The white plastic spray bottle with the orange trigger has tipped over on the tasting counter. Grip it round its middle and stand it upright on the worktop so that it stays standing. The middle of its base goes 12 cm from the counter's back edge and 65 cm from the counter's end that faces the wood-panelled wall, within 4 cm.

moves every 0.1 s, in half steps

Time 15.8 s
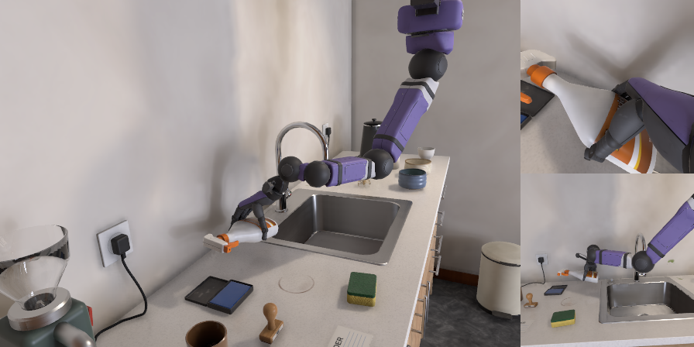C516 R482617502481594471415499553093t515487621i521602619m504596623r488600619l472602597e589579532

R495470502473504521500
R495470502469502523500
R493474501469502523500
R493478501469502523500
R490478498469504523500
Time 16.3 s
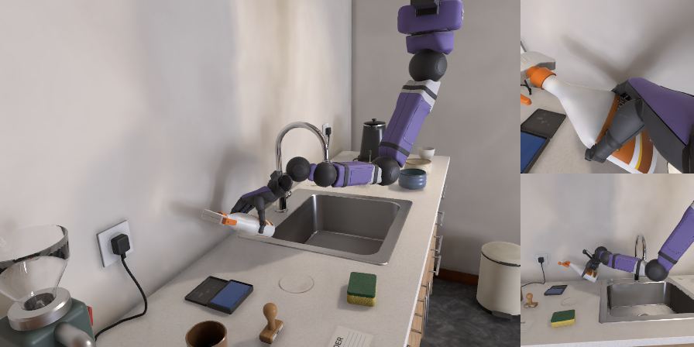C516 R480610502462577449417496556093t514486621i522602620m504596623r488600619l472602597e598588542

R491484500470504522500
R489486499470502522500
R489490499469502523500
R488494497469504523500
R489496495469504523500
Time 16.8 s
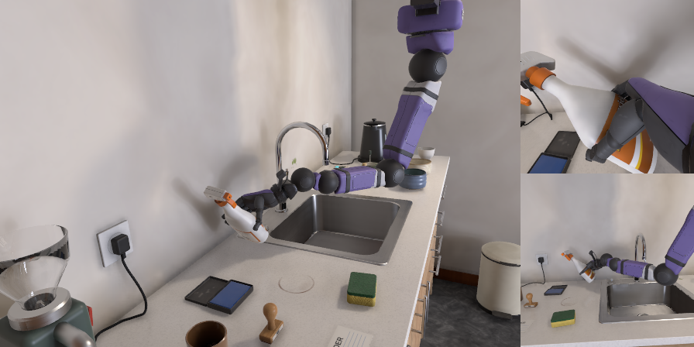C516 R477607500447552432420495559093t513486621i521602620m504596623r488600619l472602597e604592548

R488498497470504522500t501529502i498473504r499493502
R487502499470502522500
R486504496469502523500
R486506496469504523500t502530502m502484500r500495501
R489508495470504522500
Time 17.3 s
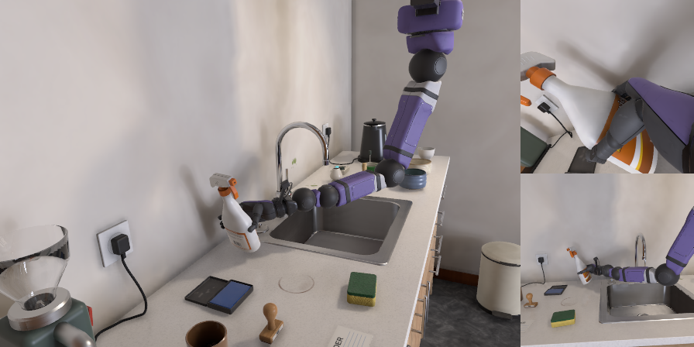C516 R474608499438520424422496563093t513486621i520602620m503595623r487600620l472602597e604592549

R491512496470504522500
R491516496472502522500
R491518496478502519500
R493518497486502511500
R497516497
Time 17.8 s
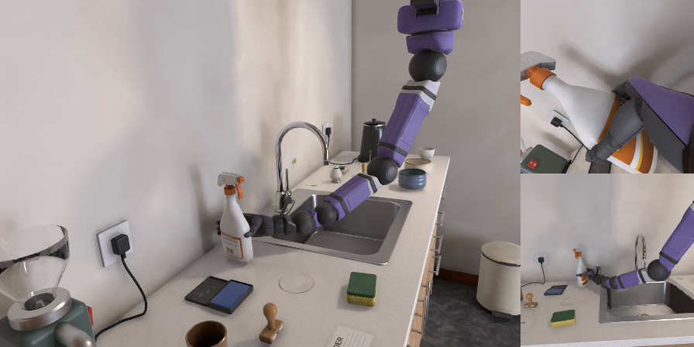C516 R472612498435492424424497565093t513486621i520602619m503595623r487600620l472602597e596588545

R498514499497500501500
R497512501t503530502i500474504
R497510501
R498508499
hold
